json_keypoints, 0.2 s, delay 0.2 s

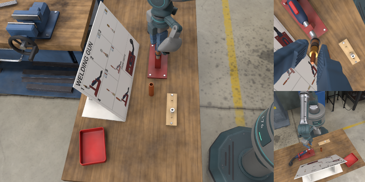R 636 -161 208, 0 0 -100, -68 74 1, 23. Base. Camera 568 440 928, 14 -47 -87, -98 -19 -6
{"arm": {"points": [636.5, -161.9, 328.5, 650.6, -177.2, 208.3, 621.4, -145.4, 208.6]}, "base": [0.0, 0.0, 0.000]}

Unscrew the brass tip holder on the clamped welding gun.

{"arm": {"points": [645.7, -160.2, 328.1, 640.8, -180.2, 207.9, 649.7, -138.0, 208.3]}}
